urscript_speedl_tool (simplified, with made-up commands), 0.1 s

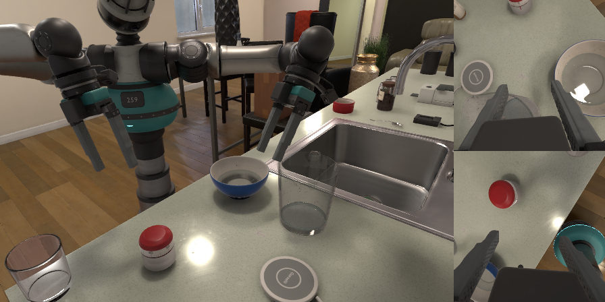R -226 260 486, 24 97 -11, -89 26 37, 80. L 79 271 538, -41 86 -30, -38 14 92, 57. Camera 437, -2 45 89, 100 4 0

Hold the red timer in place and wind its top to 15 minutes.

right: speedl(in_tool([0.006, 0.006, 0.043, 0.30, -0.02, 0.51]), a=5)
right: rq_move(0)
left: speedl(in_tool([0.153, -0.027, 0.122, -0.13, -0.38, 0.42]), a=5)
left: rq_move(49)
